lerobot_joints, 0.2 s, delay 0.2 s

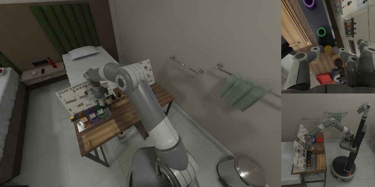R joints -30 46 17 76 -33 71 21, 567 426 147, 0 0 -100, 99 13 1, 25, tips 0 -25 176, 30 99 175, 0 23 178, -30 97 174. Torso joints 760. Base. Camera 19 151 823, 67 -6 -74, -8 -100 0
{"j1.pos": -29.8, "j2.pos": 45.6, "j3.pos": 16.6, "j4.pos": 75.6, "j5.pos": -33.1, "j6.pos": 70.8, "j7.pos": 21.3, "grip.pos": 16, "thumb_x.pos": 0.0, "thumb_y.pos": -25.0, "thumb_z.pos": 175.8, "index_x.pos": 30.3, "index_y.pos": 98.5, "index_z.pos": 174.8, "middle_x.pos": 0.0, "middle_y.pos": 23.2, "middle_z.pos": 178.4, "ring_x.pos": -30.3, "ring_y.pos": 97.4, "ring_z.pos": 174.2, "t1.pos": 760.5, "forward.pos": 0.0, "left.pos": 0.0, "turn_left.pos": 0.0}

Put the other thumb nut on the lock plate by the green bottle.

{"j1.pos": -30.2, "j2.pos": 45.5, "j3.pos": 15.9, "j4.pos": 75.4, "j5.pos": -32.8, "j6.pos": 71.2, "j7.pos": 32.3, "grip.pos": 25, "thumb_x.pos": 0.0, "thumb_y.pos": -32.8, "thumb_z.pos": 175.3, "index_x.pos": 30.3, "index_y.pos": 116.0, "index_z.pos": 164.0, "middle_x.pos": 0.0, "middle_y.pos": 28.0, "middle_z.pos": 177.4, "ring_x.pos": -30.3, "ring_y.pos": 115.7, "ring_z.pos": 163.6, "t1.pos": 760.7, "forward.pos": 0.0, "left.pos": 0.0, "turn_left.pos": 0.0}
